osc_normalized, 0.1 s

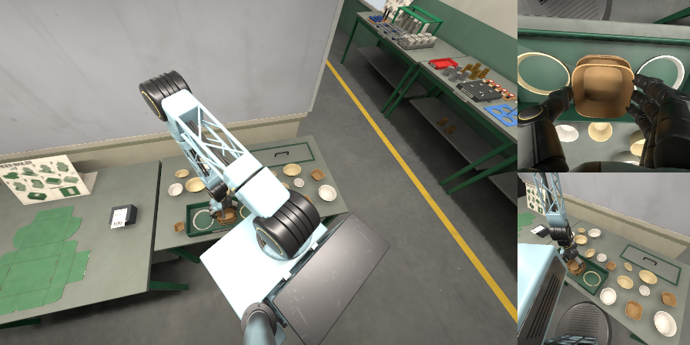R 439 37 104, 1 2 -100, 50 86 2, 101, tips 0 -65 176, 30 56 178, 0 59 178, -30 56 178. Base. Camera -9 157 1185, 40 -35 -85, -66 -75 0

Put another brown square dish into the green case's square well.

[-0.002, -0.002, -0.047, 0.000, 0.000, 0.000, -0.13, 0.000, 0.000, 0.000, 0.000, 0.000, 0.000, 0.000, 0.000, 0.000, 0.000, 0.000, 0.000, 0.000, 0.000, 0.000]
